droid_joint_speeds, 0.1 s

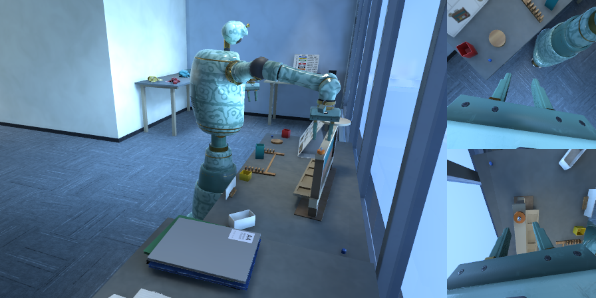R joints 32 103 -49 61 137 -94 108, 240 -757 366, 0 -2 -100, -87 49 -1, 46. L joints 56 86 -64 116 125 -83 -40, 353 358 299, 1 -35 -94, -100 -2 -1, 43. Torso joints 405. Base. Camera -452 -1783 744, 25 90 -35, 97 -26 2

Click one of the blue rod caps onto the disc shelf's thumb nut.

[0.11, 0.26, -0.17, 0.68, -0.15, 0.25, -0.33, 0.58, -0.21, -0.46, -0.12, -0.54, -0.62, 0.01, -0.46, 0.61, -0.001, 0.000, 0.000, 0.00]
